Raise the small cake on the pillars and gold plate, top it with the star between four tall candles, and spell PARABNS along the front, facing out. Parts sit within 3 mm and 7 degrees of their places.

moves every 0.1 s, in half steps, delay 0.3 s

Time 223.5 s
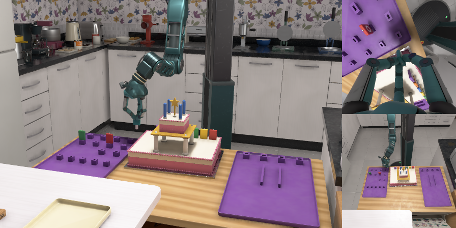C517 R471634660500600505597498525005t500492648i515509652m493504648e505590724

R526514488502500499500
R508514497
R500510500
R498506501
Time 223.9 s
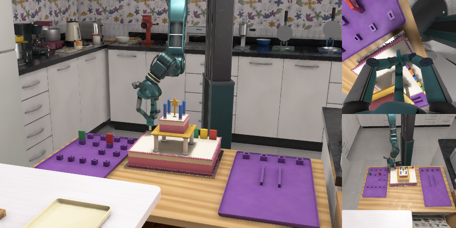C517 R482634655501600507597497526005t500492648i515509652m493504648e507589720

hold
hold
hold
hold
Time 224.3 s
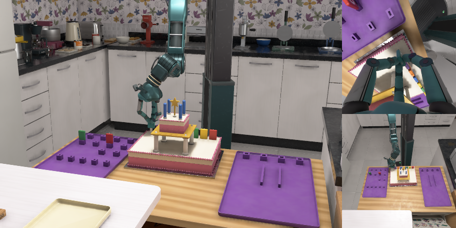C517 R482636655502600507597497526005t500492648i515509652m493504648e507589720

hold
R499502498497502500500
R499504498496504498500
R499506498
R500506500
R500510500
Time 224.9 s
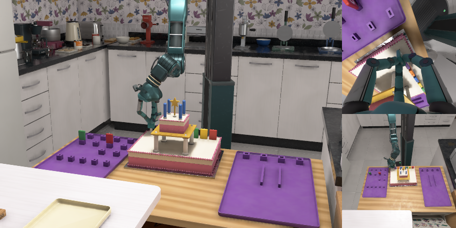C517 R482636655502600506597497525005t500492648i515509652m493504648e507589720

R500514500
R498510501
hold
R500502500
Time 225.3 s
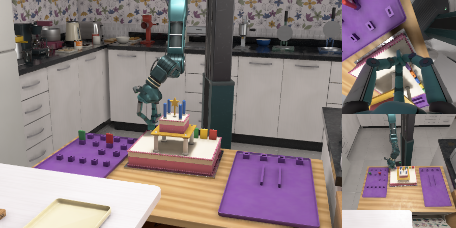C517 R482638655503600505597496524005t500492648i515509652m493504648e507589720

hold
R500502500
R500512500
R500522500
R500522500
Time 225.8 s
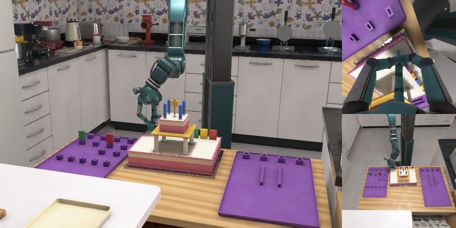C517 R482639655503600506597496524005t500492648i515509652m493504648e507589721

R500518500
hold
hold
Ri475486484m515491489
